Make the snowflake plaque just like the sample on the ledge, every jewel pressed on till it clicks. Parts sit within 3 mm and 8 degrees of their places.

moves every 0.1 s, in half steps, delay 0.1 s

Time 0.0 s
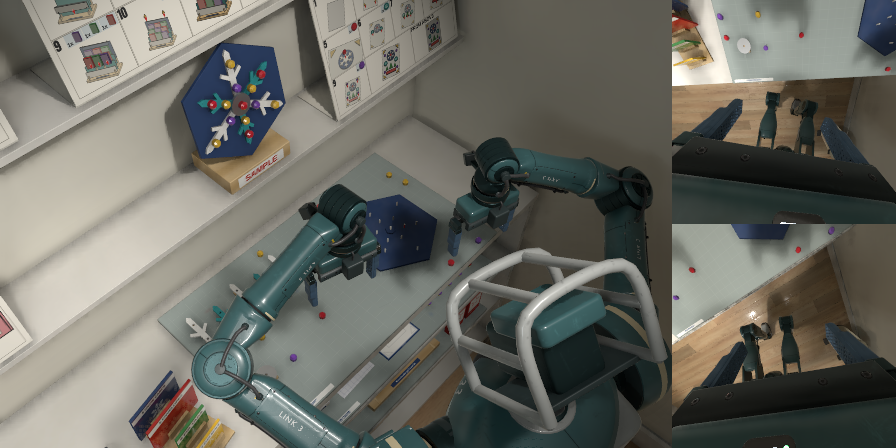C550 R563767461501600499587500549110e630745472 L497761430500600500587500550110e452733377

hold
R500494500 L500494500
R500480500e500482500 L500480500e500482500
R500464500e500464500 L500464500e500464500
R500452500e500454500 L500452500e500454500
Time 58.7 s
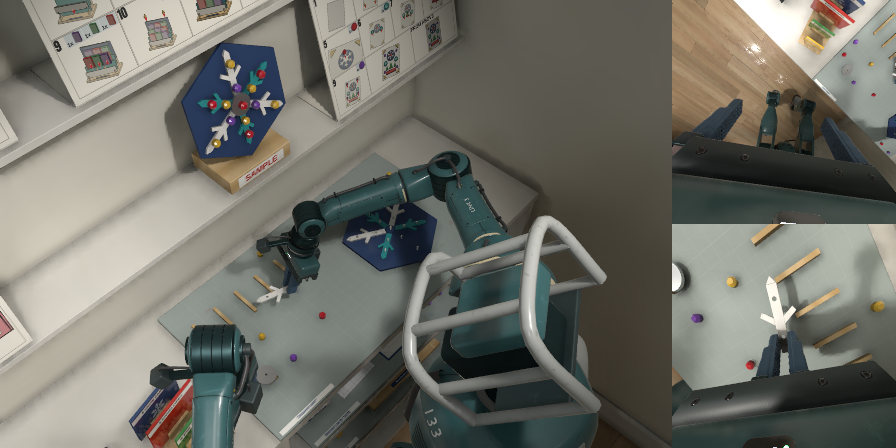C550 R471827477478597486448500586012e553757495 L457745360500600500526500596110e463718291

R603502565502414499500
R602502568502414499500
R601502566500412500500
R603502565500414500500
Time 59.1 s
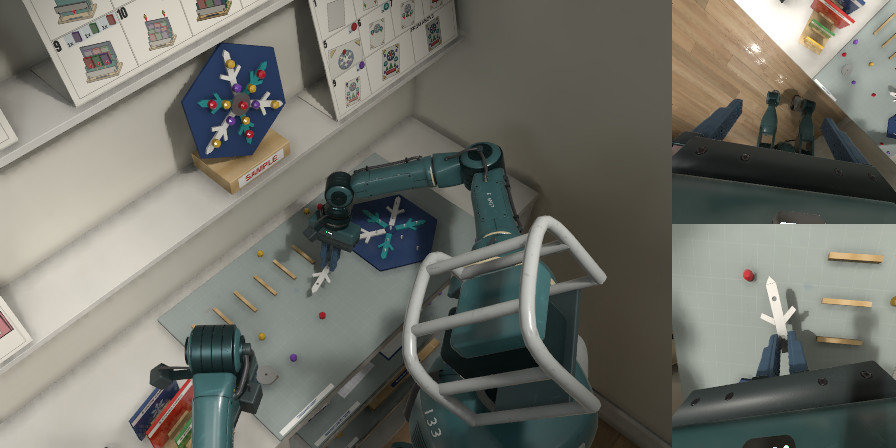C550 R493827491490597476408500538012e568752496 L457745360500600500526500596110e463718291

R603502565502414499500
R603500565502414499500
R600500564502416499500
R596502562502420499500
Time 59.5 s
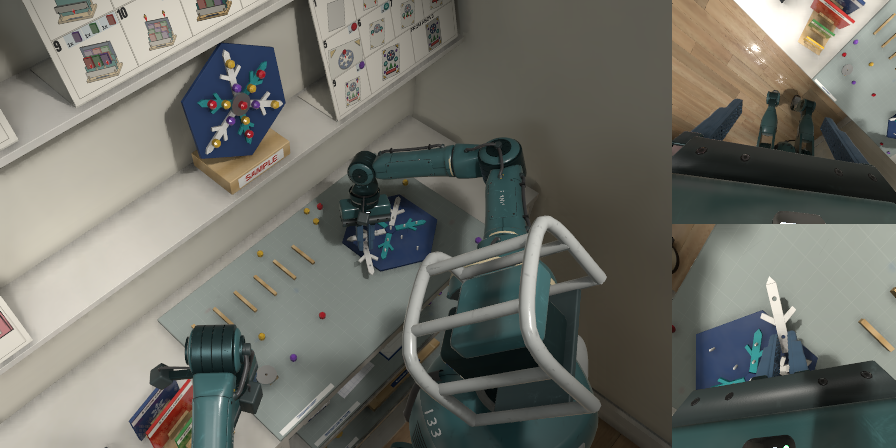C550 R515827505506597475403500477012e577749496 L457745360500600500526500596110e463718291

R585502554500430500500
R569502546500442500500
R548504530502458499500
R529508518502474499500
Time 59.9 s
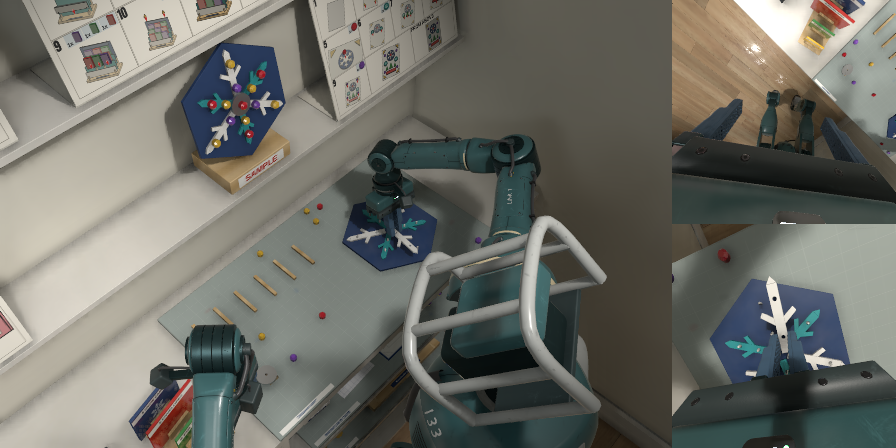C550 R531828516517597480424500435012e583745495 L457745360500600500526500596110e463718291

R514510508500488500500
R505510504
hold
R498504501
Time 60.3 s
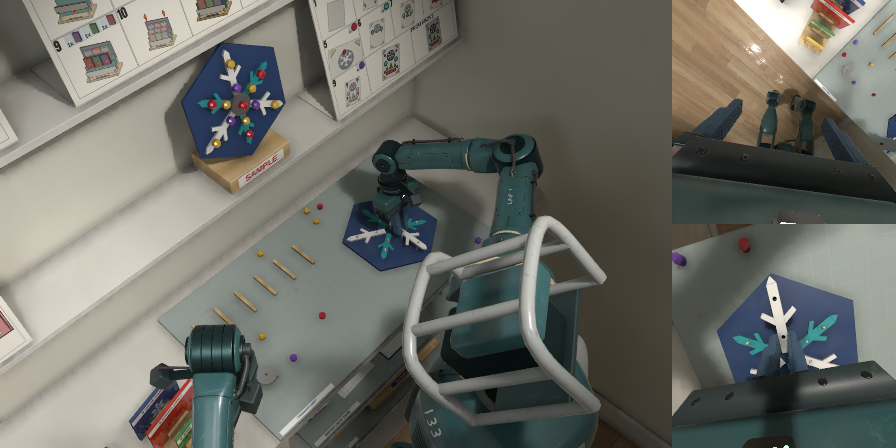C550 R534830518518597482430500429012e584745494 L457745360500600500526500596110e463718291

hold
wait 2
R499502498
R500506500
R500510500500498500500
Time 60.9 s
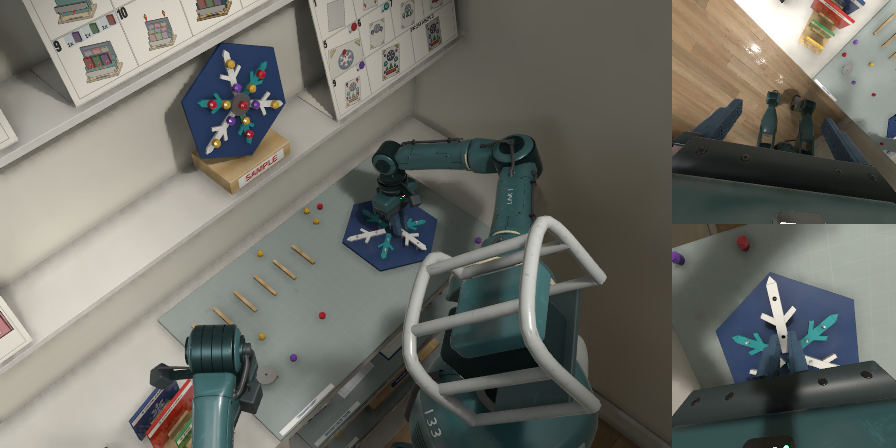C550 R534830518518597482430500429012e584745495 L457745360500600500526500596110e463718291

R500510500
R500510500
R500510500
R500512500
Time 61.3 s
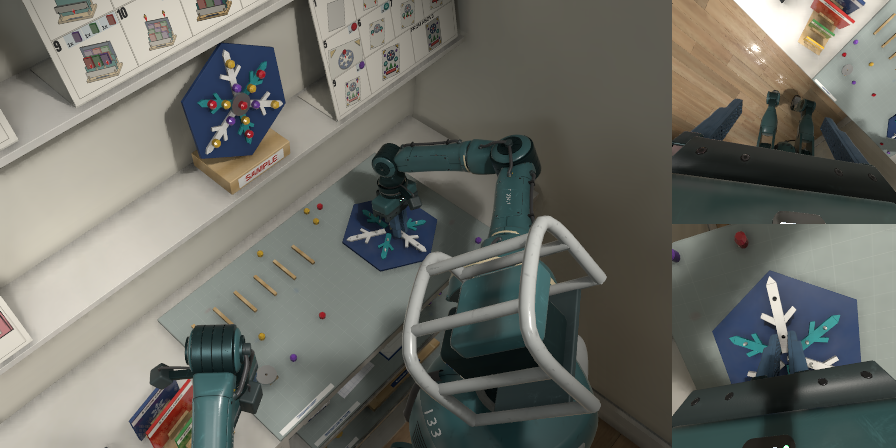C550 R534832518519597482431500428012e583746495 L457745360500600500526500596110e463718291

R500512500
R500512500
R500510500
R500508500
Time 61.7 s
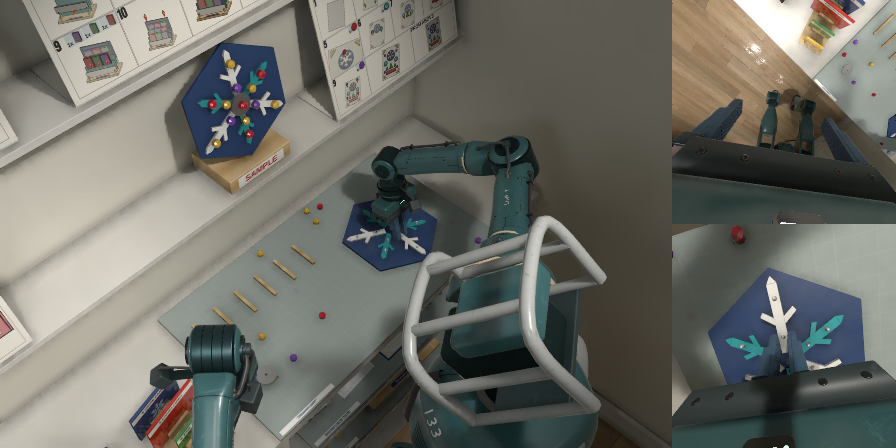C550 R534835518518597482431500428012e582747495 L457745360500600500526500596110e463718291

hold
hold
R500502500501500502514
R500502500501500502506
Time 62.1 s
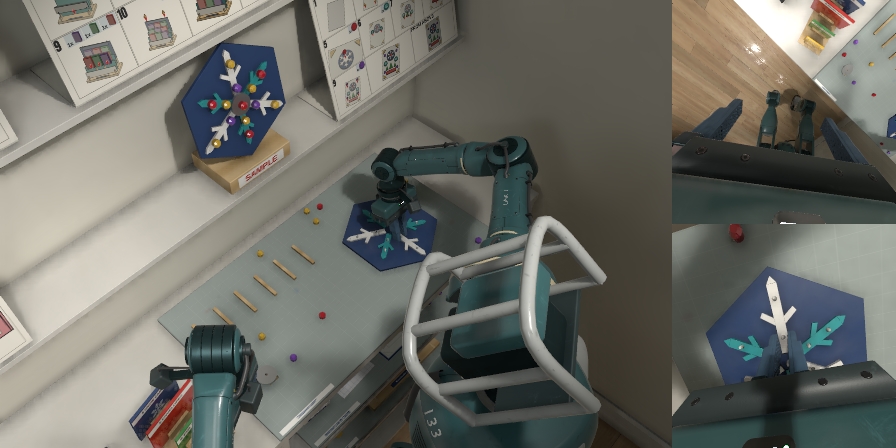C550 R534835518519597482431500428012e582747495 L457745360500600500526500596110e463718291

hold
hold
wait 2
R500488500
R500474500
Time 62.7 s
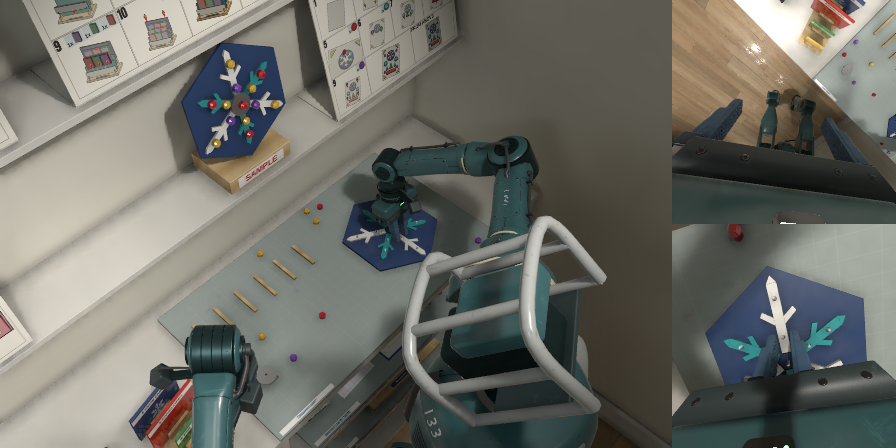C550 R534836518518597482431500428018e582747495 L457745360500600500526500596110e463718291

R499466498500502500500
R496468493500506500500
R479478475500518500500
R461490453500534500540
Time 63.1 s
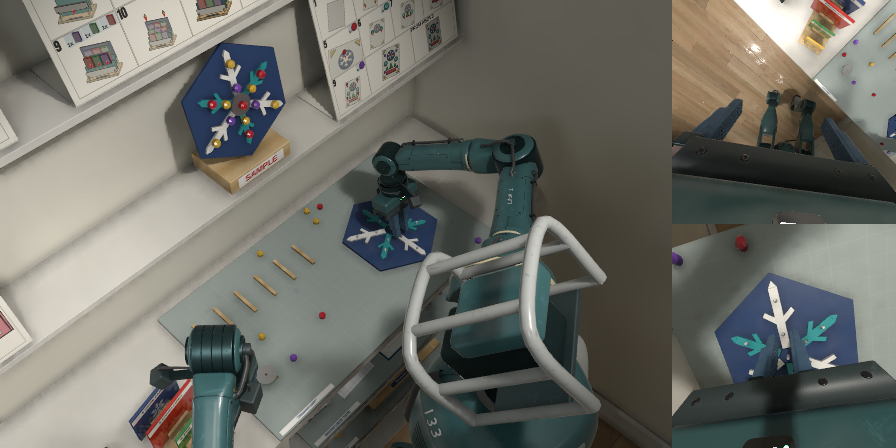C550 R534830517518597482429500429018e584745494 L457745360500600500526500596110e463718291

R441498430501550502540
R428500417501562502539
R421500409501568502500
R420500408503568501500
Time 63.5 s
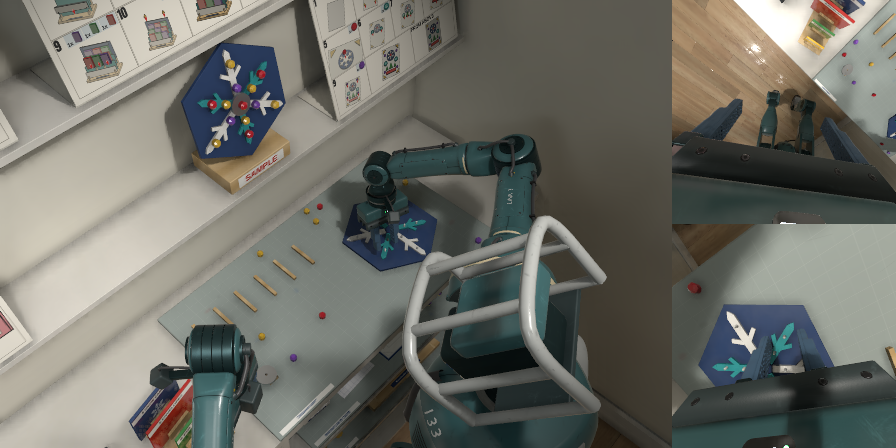C550 R522828503510597478410500457041e583746495 L457745360500600500526500596110e463718291

R422498407503568501500
R422500407503570501500
R422500407503570501500
R420500408502570499500
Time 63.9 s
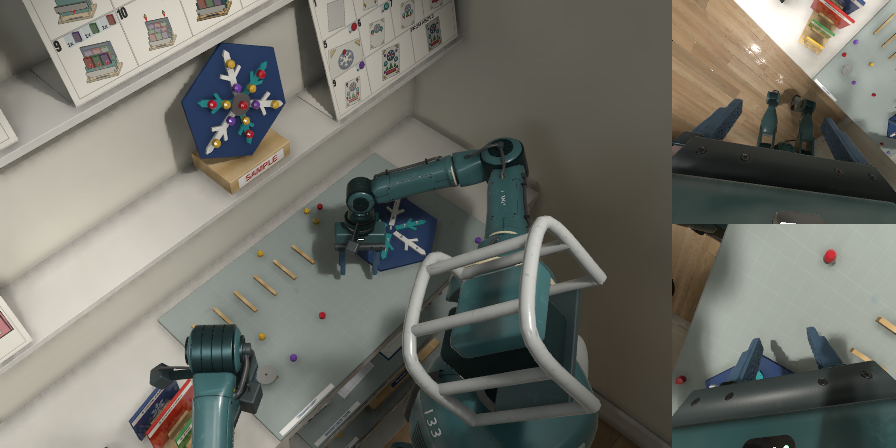C550 R508828486500598479400500500062e577749496 L457745360500600500526500596110e463718291

R421498409502570499500e434530502
R423500408502568499500e425532498
R423500408502568499500e414536492
R423500408501570497500e405540484
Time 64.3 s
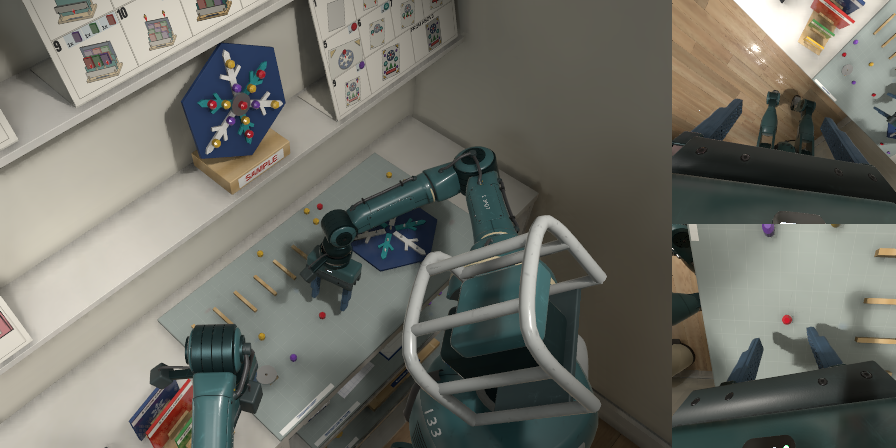C550 R489828463490598485416500554062e563756496 L457745360500600500526500596110e463718291

R421498409501570497500e397538475
R420500408502570499500
R423500408501568497500
R428502413501566497500
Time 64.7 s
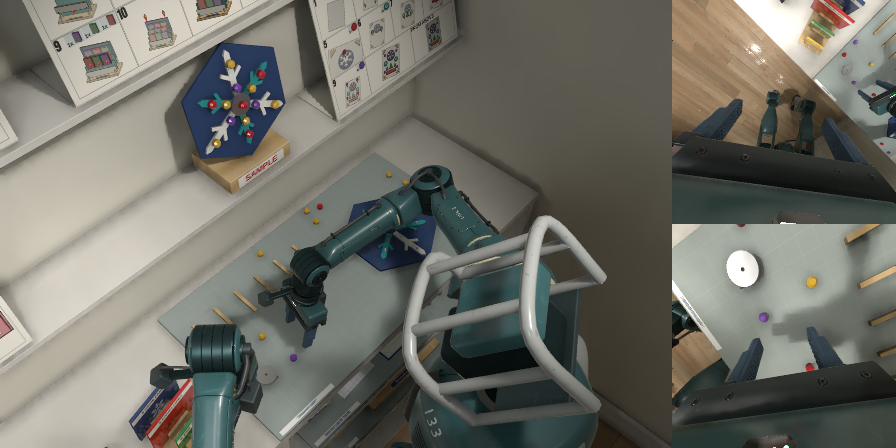C550 R472828443486599493453500588062e541764490 L457745360500600500526500596110e463718291

R438508425499556498500
R449514442499544498500
R471516466500526500500
R486516485500512500500
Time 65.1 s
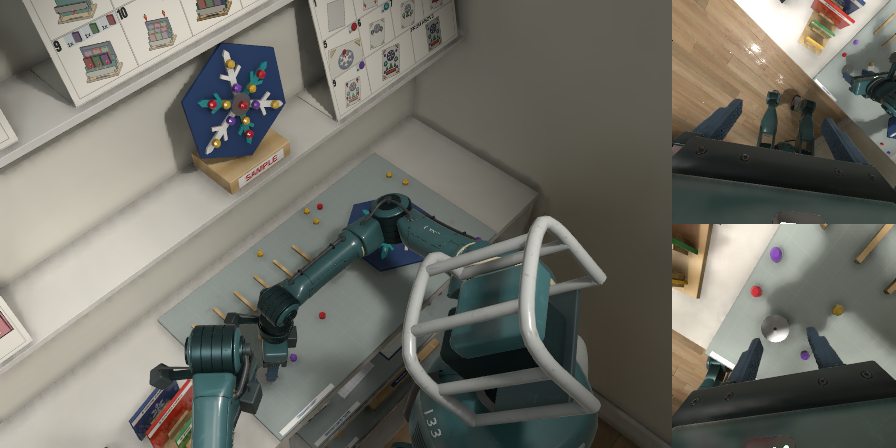C550 R459830427486599499493500600062e522771478 L457745360500600500526500596110e463718291

R497512495
R499506498
hold
hold
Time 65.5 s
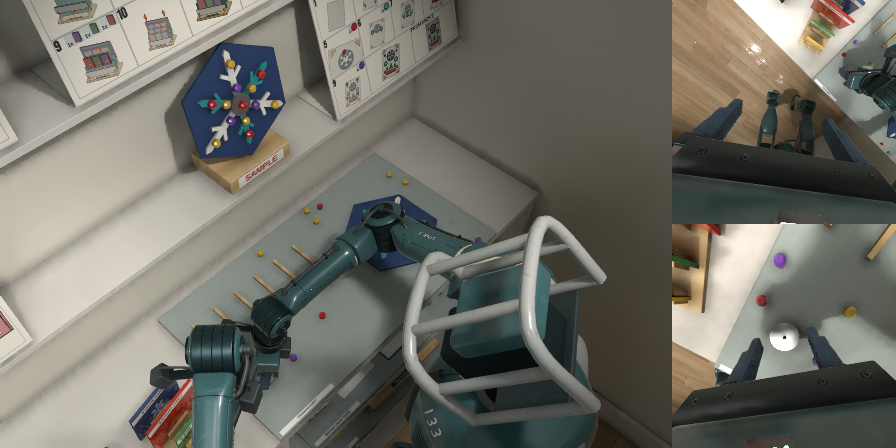C550 R457832425486599500498500600062e520773476 L457745360500600500526500596110e463718291

hold
R500504500
R500510500501502502493
R500514500
R500514500
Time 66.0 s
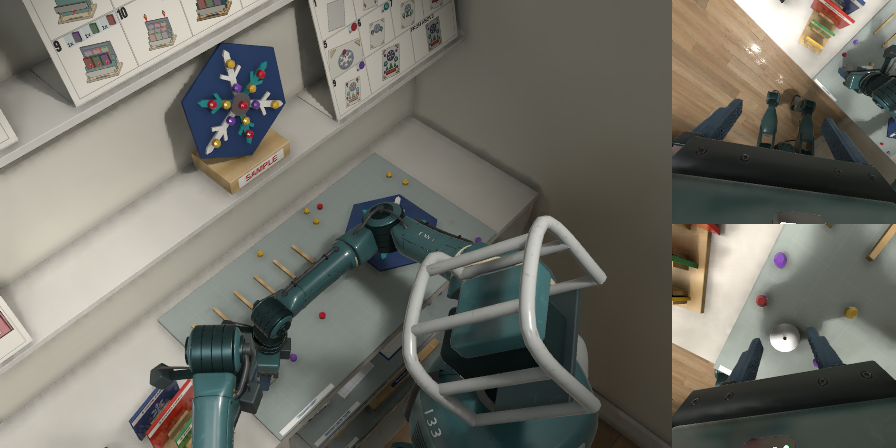C550 R457833425486599500499500600060e520773476 L457745360500600500526500596110e463718291

R500512500
R500508500
hold
hold
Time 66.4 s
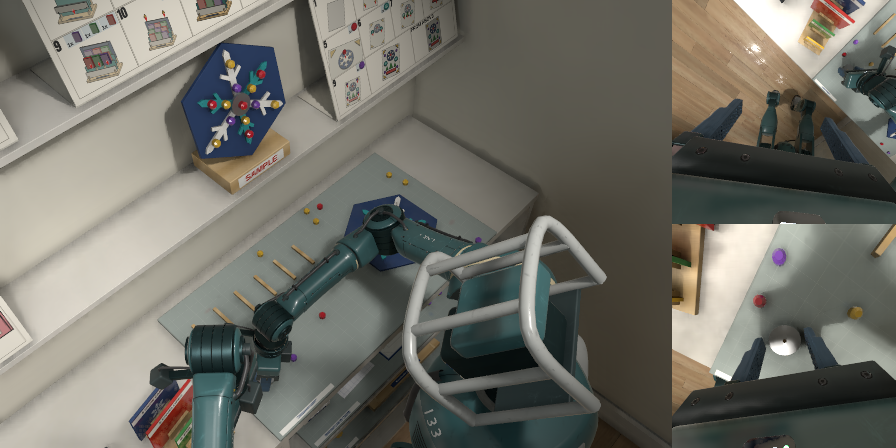C550 R457836425486599500499500600055e520775475 L457745360500600500526500596110e463718291

R500500500500500500460
R500500500500500500460
R500500500500500500460
R500500500500500500490
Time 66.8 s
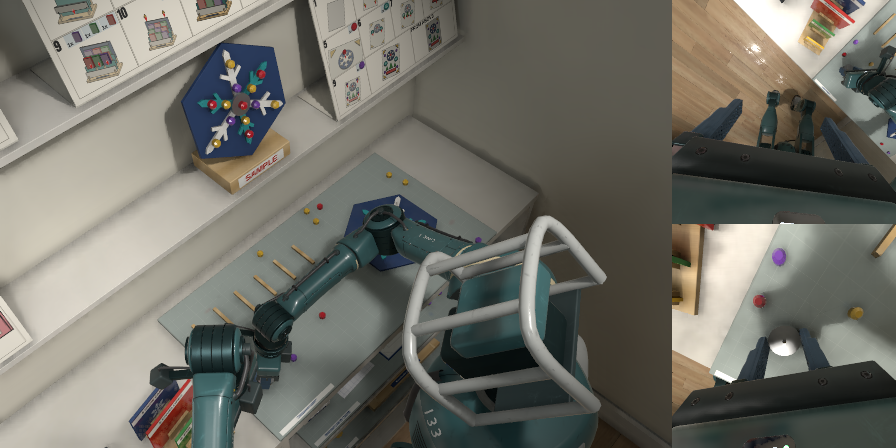C550 R457836425486599500499500600043e520775475 L457745360500600500526500596110e463718291

R500500500500500500490
R500500500500500500490
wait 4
R500486500
R501472502
R508462509500502500500
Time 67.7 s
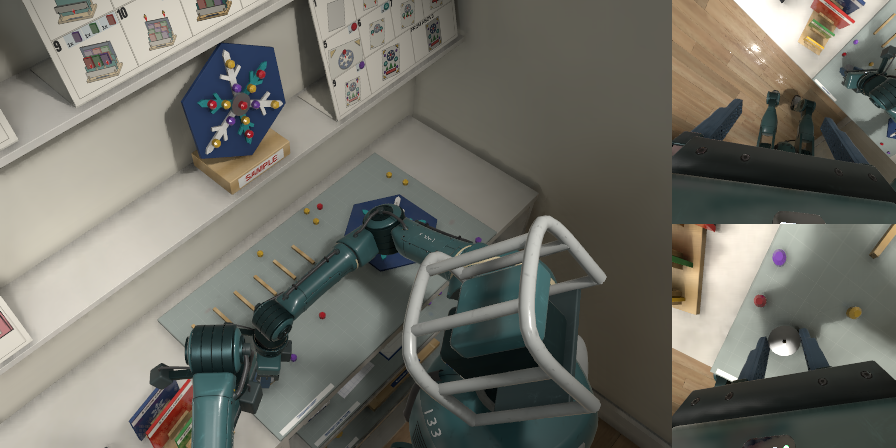C550 R457834425485599500499500600043e520774475 L457745360500600500526500596110e463718291

R519464524500506500500
R538476552500512500500e545476541
R558490579499518498500
R570498596499522498500
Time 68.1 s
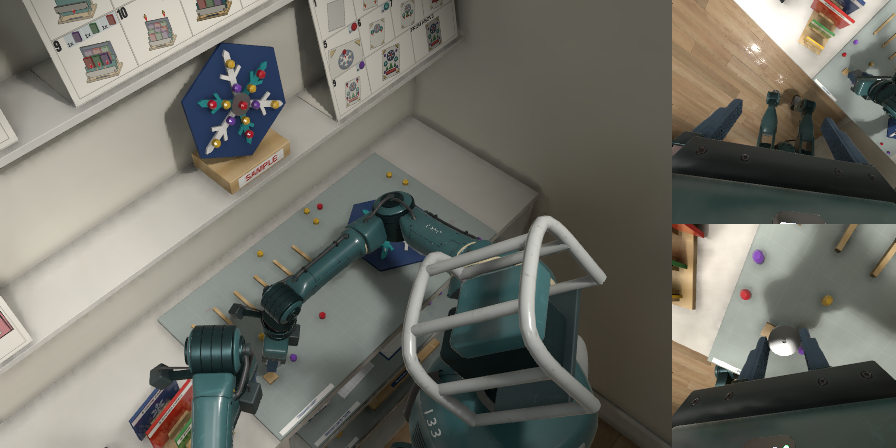C550 R463828433485599501505500600043e525770480 L457745360500600500526500596110e463718291

R573502601500522500500
R574502603500522500500
R576500602500522500500
R574500603500524500500
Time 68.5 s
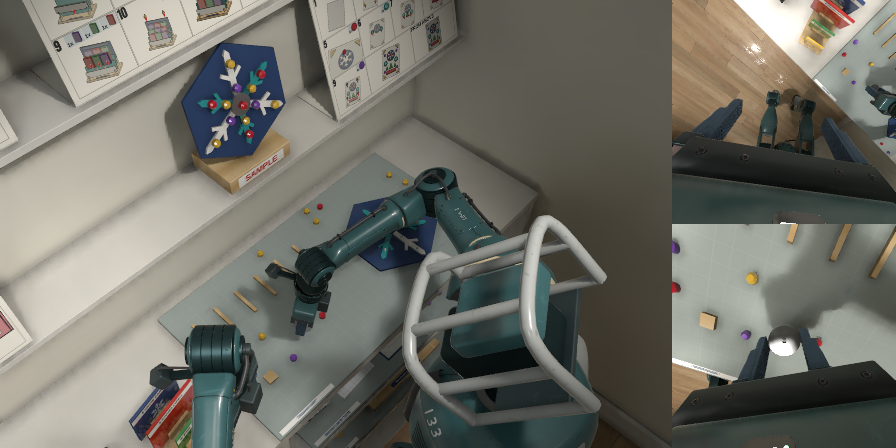C550 R478828455486599503522500598043e547765492 L457745360500600500526500596110e463718290

R574500603500524500500
R573500601499524498500
R574500603499524498500
R574502603500522500500
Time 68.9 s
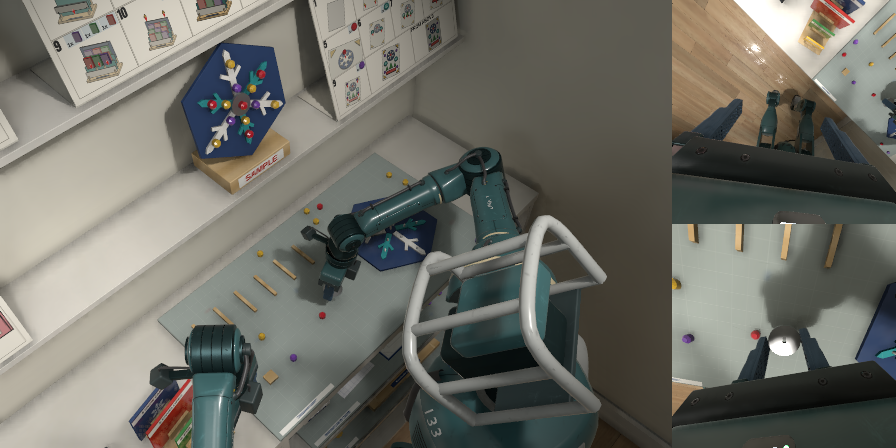C550 R492828474486599505537500593043e568755496 L457745360500600500526500596110e463718290

R577500603502522499500
R576500602502524499500
R574500603500524500500
R573500601500522500500e547470486
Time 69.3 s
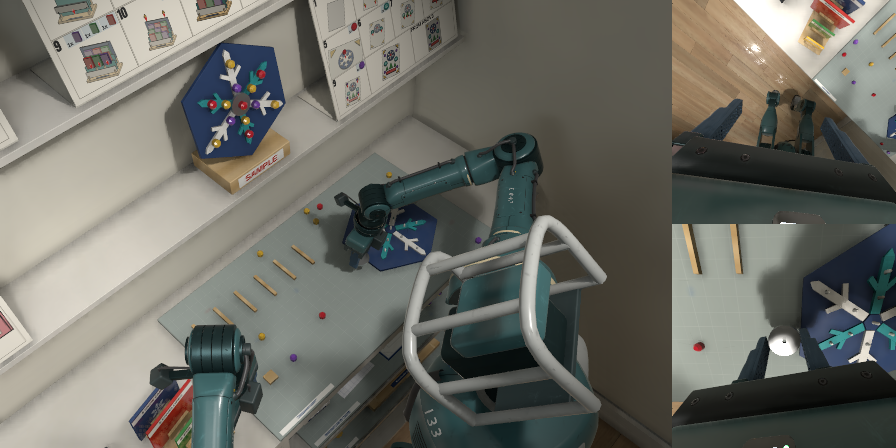C550 R508828496488599507552500585043e584744494 L457745360500600500526500596110e463718290

R570500596500522500500
R560500583500520500500
R551502567502516499500
R535504547502510499500
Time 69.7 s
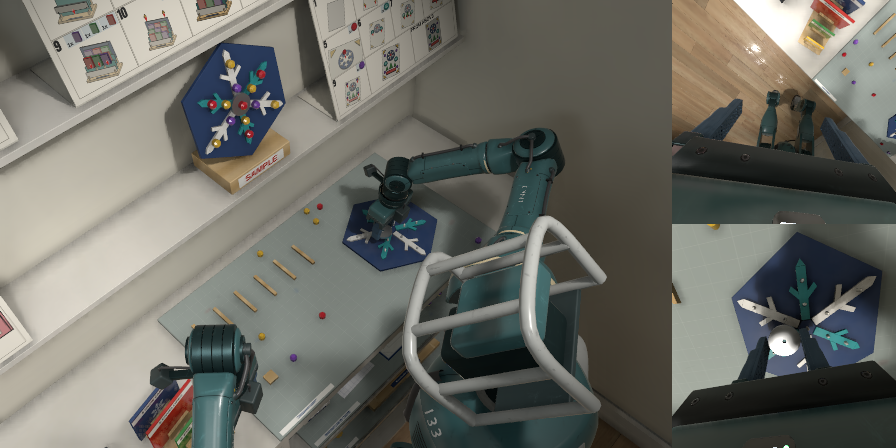C550 R523828516489599509565500576043e592739492 L457745360500600500526500596110e463718291

R522506529500506500500
R510506513
R503506505
hold
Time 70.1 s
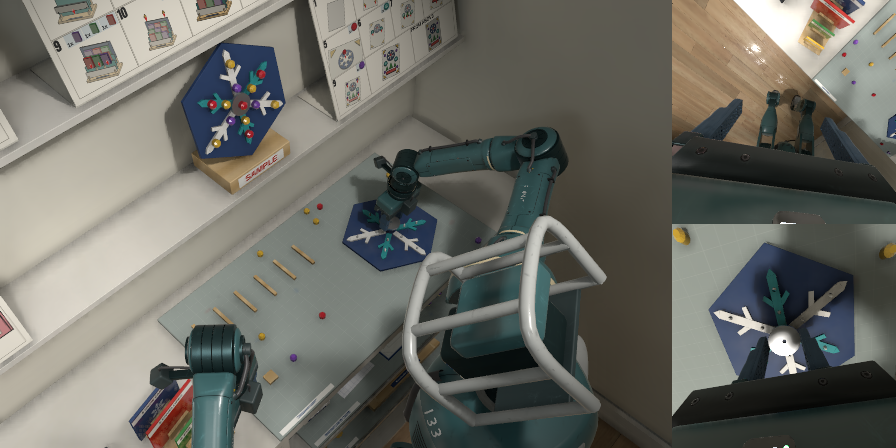C550 R528829524490599510569500572043e593738491 L457745360500600500526500596110e463718291

R500502500
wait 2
R499502498
R499508498
R499512498
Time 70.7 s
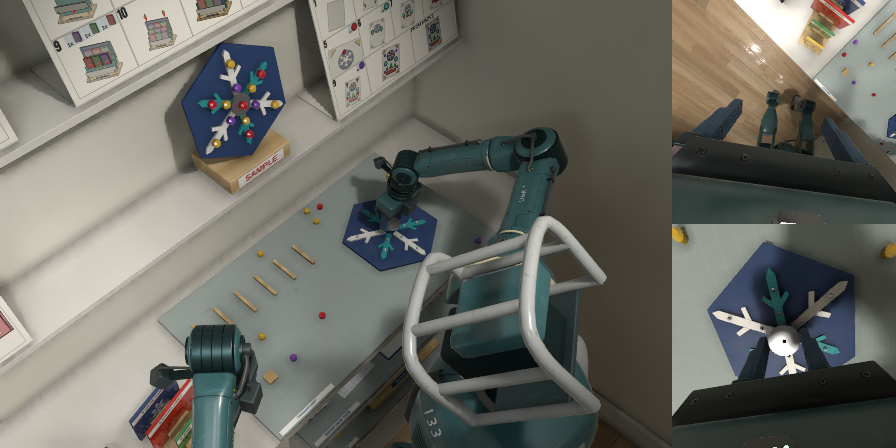C550 R528829524490599510569500572043e593738491 L457745360500600500526500596110e463718291

R498512501
R498510501
R500510500
R500512500
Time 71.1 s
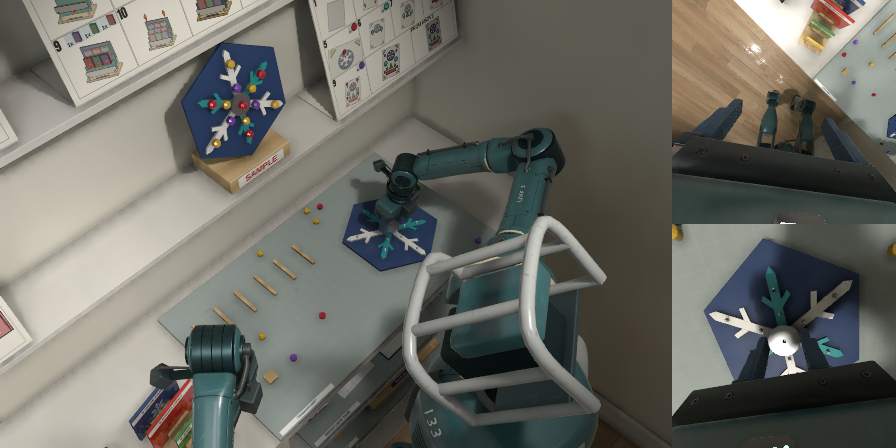C550 R528832524490599510569500572043e592739492 L457745360500600500526500596110e463718291

R500512500
R500510500
hold
hold
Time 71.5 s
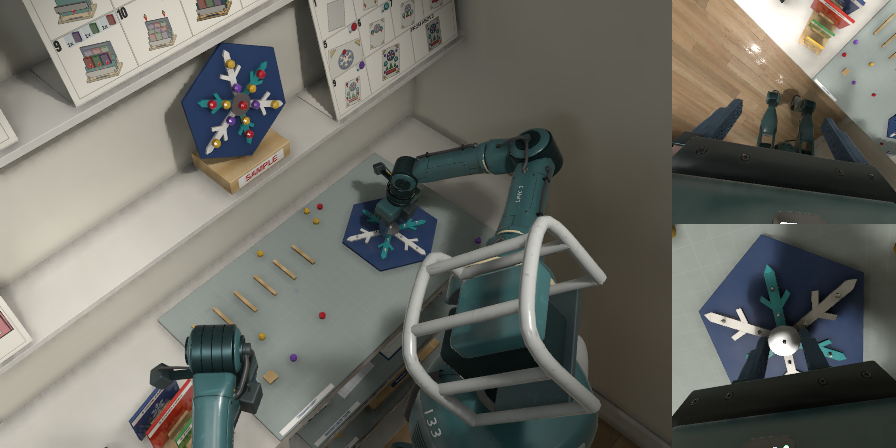C550 R528834524490599510569500572043e591739492 L457745360500600500526500596110e463718291

hold
R500500500500500500515
R500500500500500500506
hold
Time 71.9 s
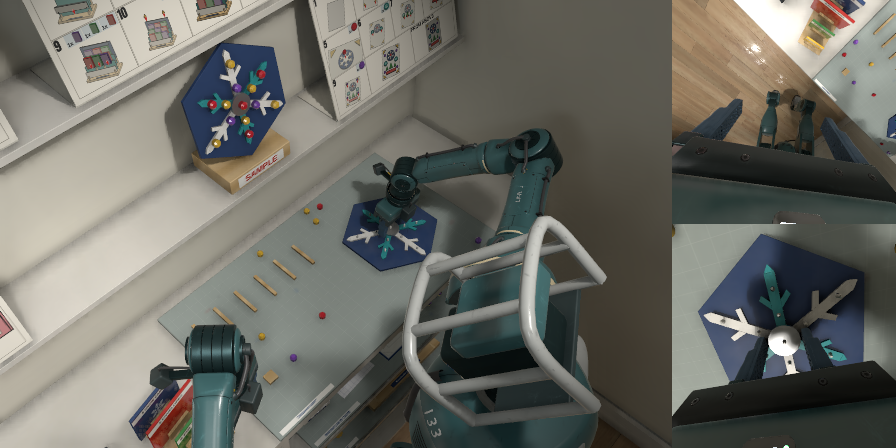C550 R528834524490599510569500572052e591739492 L457745360500600500526500596110e463718291

hold
hold
hold
R500488500
R502476499
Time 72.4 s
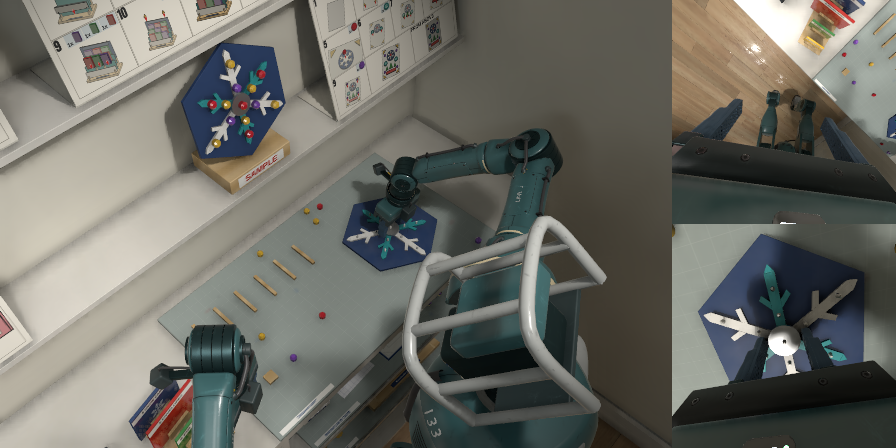C550 R528834524490599510569500572049e591739492 L457745360500600500526500596110e463718291

R502470499
R507472500
R530482496501492502500
R558492492502482503483
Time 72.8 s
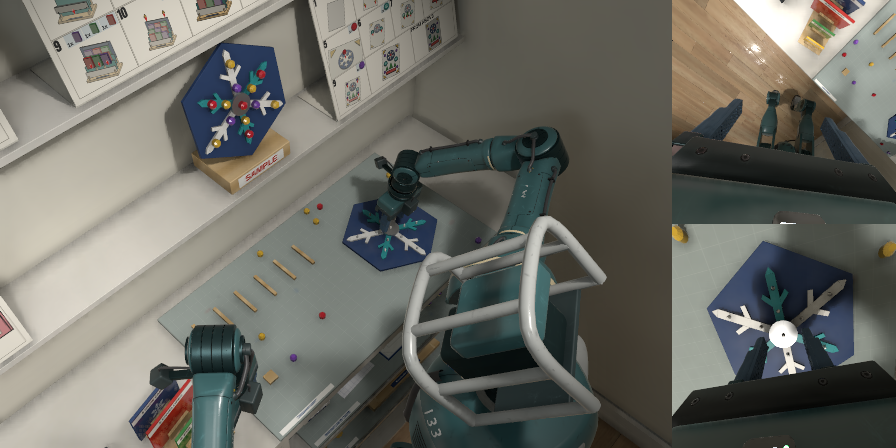C550 R529828524490599510569500573049e594737491 L457745360500600500526500596110e463718291

R587500486503476505500
R606500484503470505500
R617500482504468507500e568458446
R614500482504468507500e569476443
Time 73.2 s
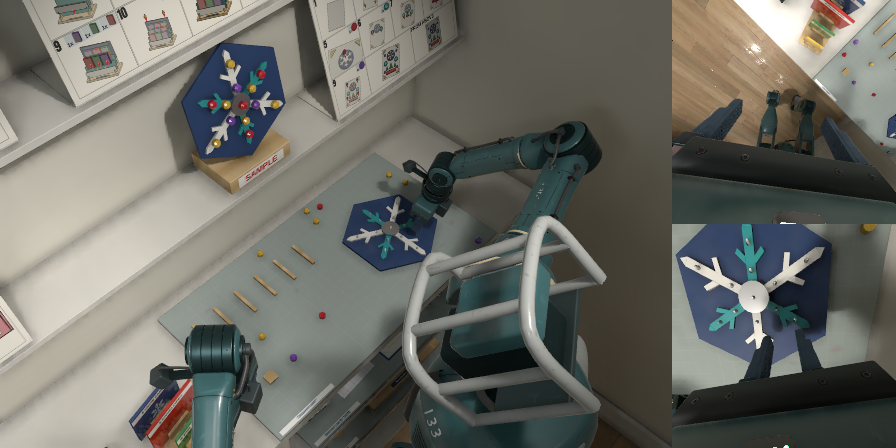C550 R549828521484598510553500585032e604728484 L457745360500600500526500596110e463718291

R614502482503468505500e570488438
R609504485503468505500
R596510485503472505500
R574516487502478503500
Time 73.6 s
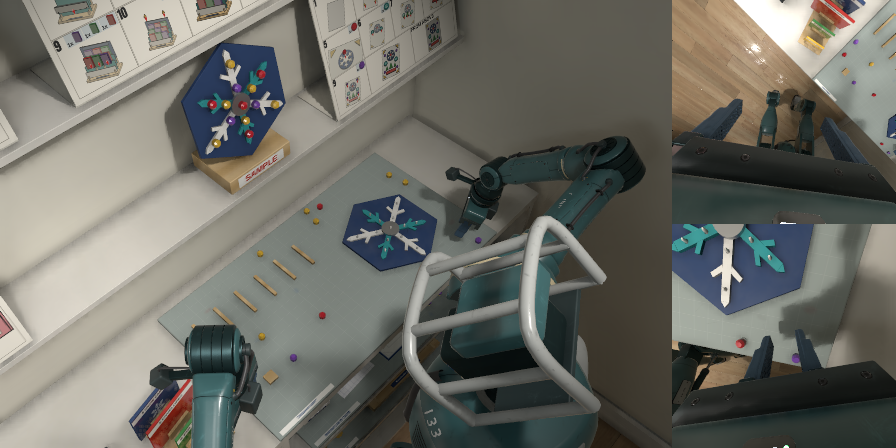C550 R573828517477597508533500594032e619725471 L457745360500600500526500596110e463718291

R544518493501486502500
R520516498
R506512499500498500500
hold
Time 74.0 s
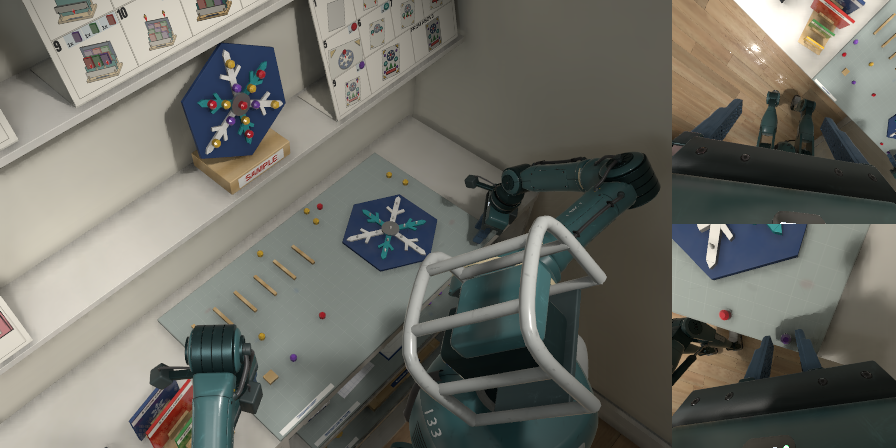C550 R581832516475597506525500597032e626729465 L457745360500600500526500596110e463718291

R501502502
hold
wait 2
R500506500
R501512502500500500495
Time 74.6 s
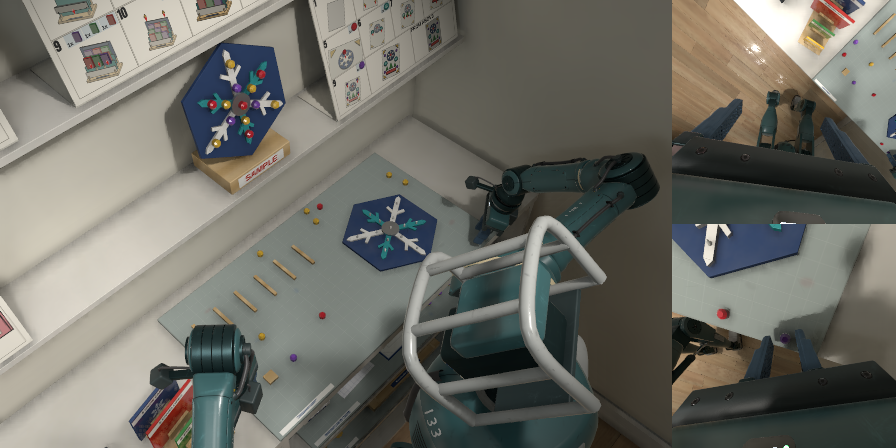C550 R581832516475597506525500597032e626729465 L457745360500600500526500596110e463718291

R501518502
R500520500
R500516500
R500510500
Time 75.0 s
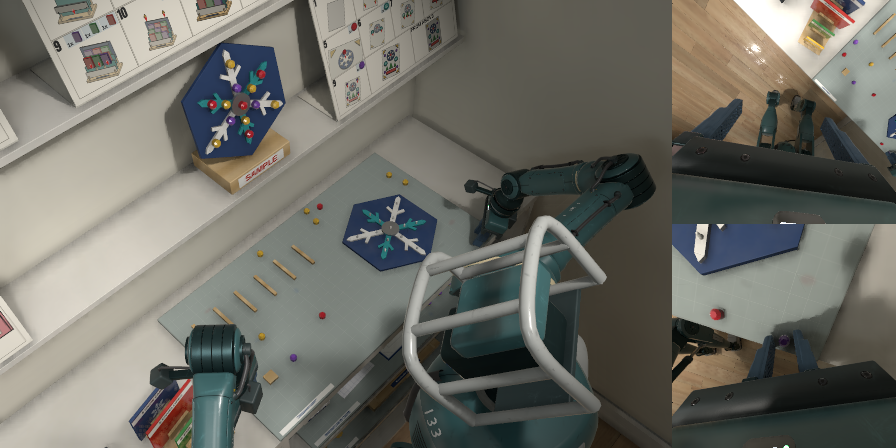C550 R581836516475597506524500597027e625731467 L457745360500600500526500596110e463718291

hold
hold
R500500500500500500473
hold
hold
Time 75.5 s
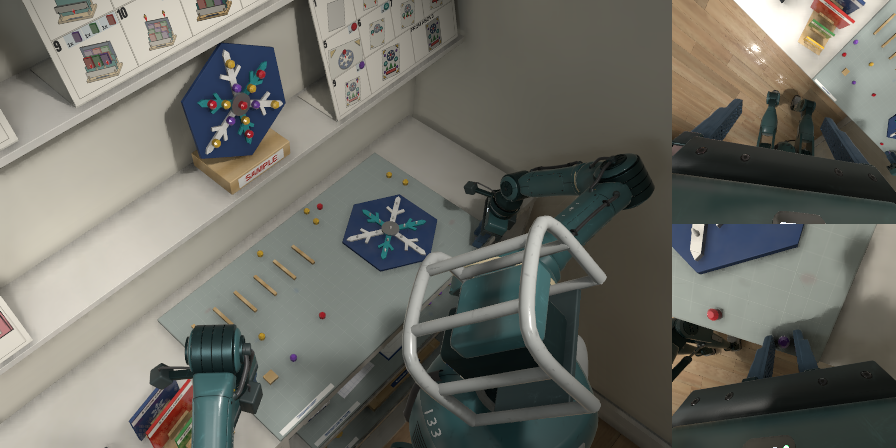C550 R581837516475597506524500597025e625732467 L457745360500600500526500596110e463718291

hold
hold
hold
R500484500
R500468500
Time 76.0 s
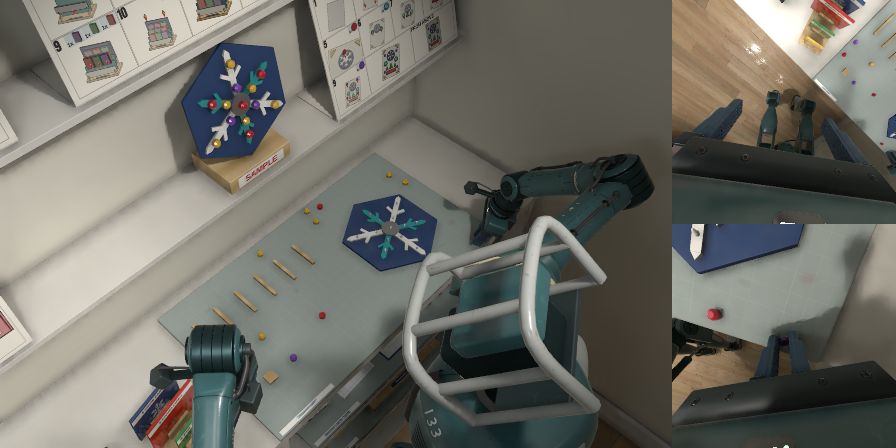C550 R581837516475597506524500597015e625732467 L457745360500600500526500596110e463718291

R491458501500498500500
R473458502
R440472505500496500500
R409488507500492500500
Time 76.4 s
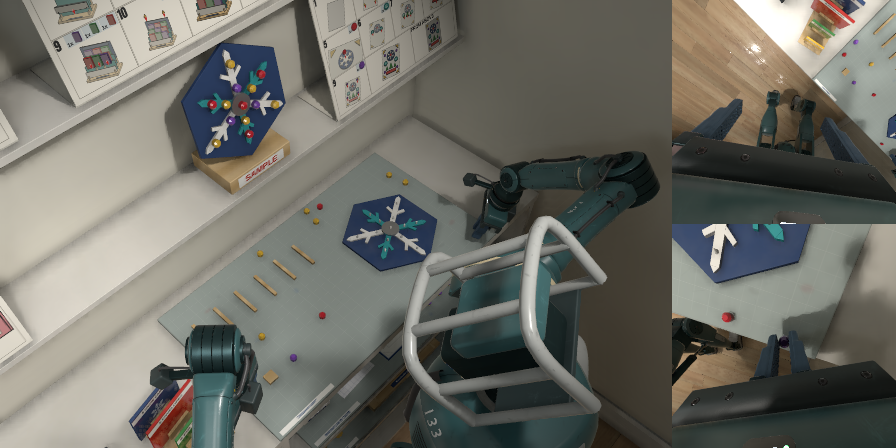C550 R579829516475597506524500597015e625728465 L457745360500600500526500596110e463718291

R389498509500490500500
R383500511500490500500
R381498510500490500500
R383498511500490500500
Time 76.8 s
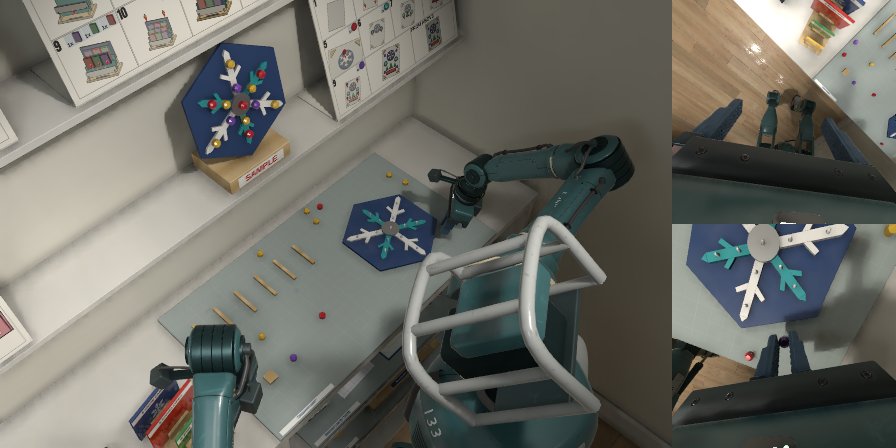C550 R557828518475597504517500598015e615728476 L457745360500600500526500596110e463718291

R385500510500492500500
R389500509500492500500
R405498507501492502500
R421500507501494502500
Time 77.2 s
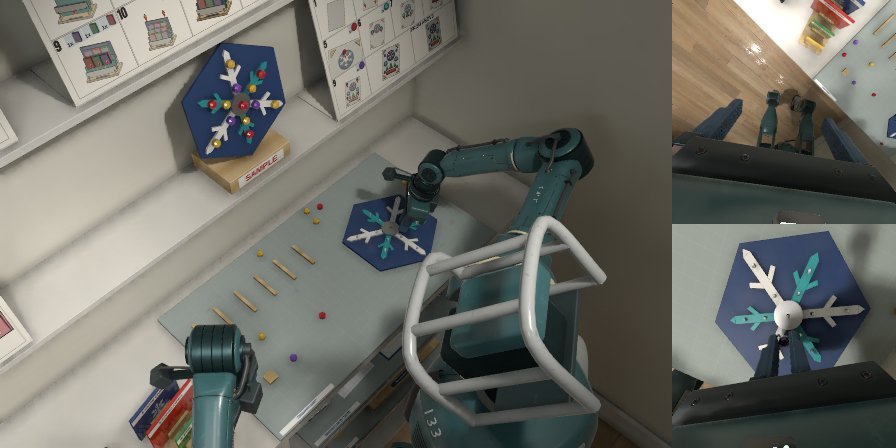C550 R535828520475597502512500599015e601734487 L457745360500600500526500596110e463718291

R447502505501496502500
R467506503
R485508502500498500500
R493508500
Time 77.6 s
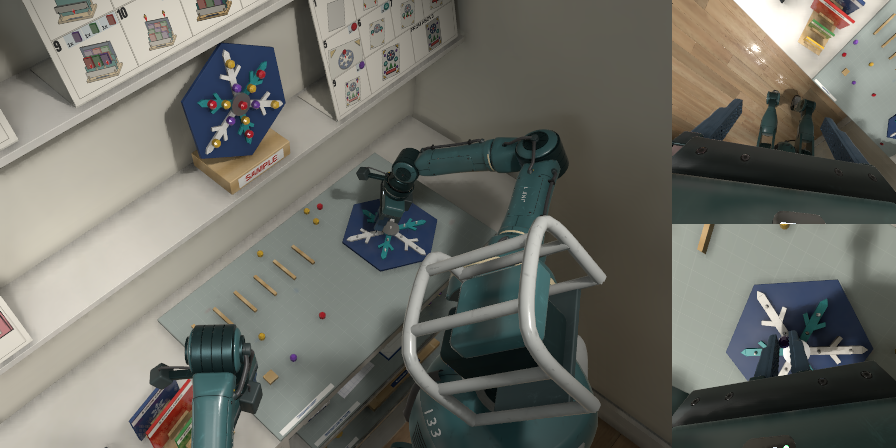C550 R520828521474597502507500600015e594739491 L457745360500600500526500596110e463718291

R500506500
hold
hold
hold
